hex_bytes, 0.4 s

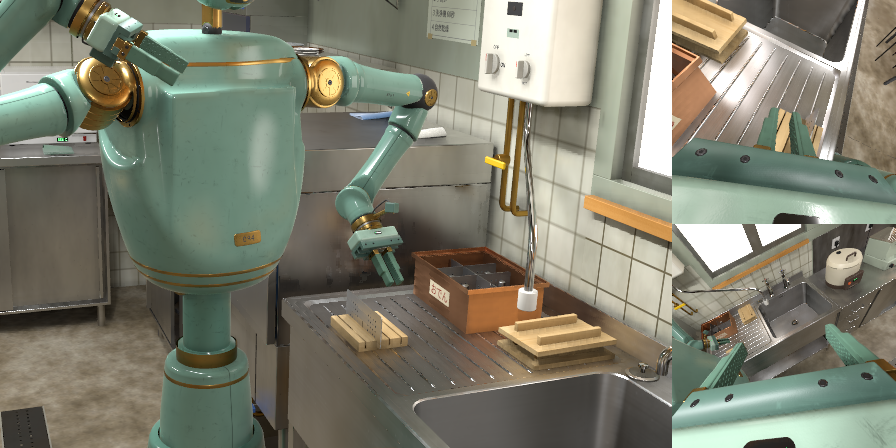R -231 138 1322, 86 51 6, 5 4 -100, 110. L 150 628 1849, 42 67 -61, -81 -2 -58, 17. Base. Camera 1656, 1 26 96, 100 -4 0

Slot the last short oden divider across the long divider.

8008008008008008000007C1A5D86C6327F39B0D7C800800800
